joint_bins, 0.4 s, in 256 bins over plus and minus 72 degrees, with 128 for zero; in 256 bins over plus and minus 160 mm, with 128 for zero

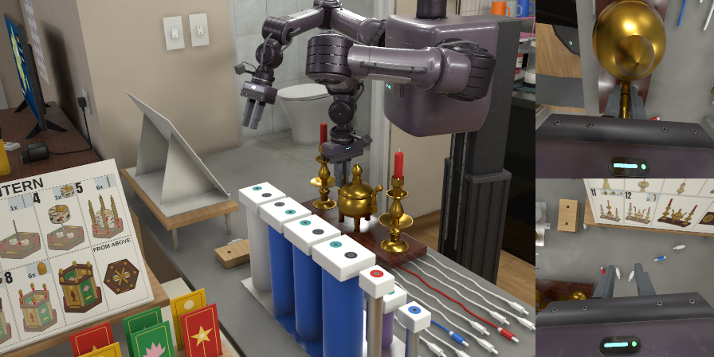R joints 128 68 -123 121 -62 3 -67, 492 -245 273, 37 21 -91, 50 -87 0, 30. L joints 101 -1 -109 119 -67 0 139, 266 -49 139, 1 -1 -100, 93 36 0, 12. Torso joints 740. Base. Camera 665 1242 733, -13 -91 -39, -98 17 -5

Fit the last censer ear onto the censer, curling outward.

128 128 128 128 128 128 128 70 127 128 127 128 128 127 128 70 128 128 128 128
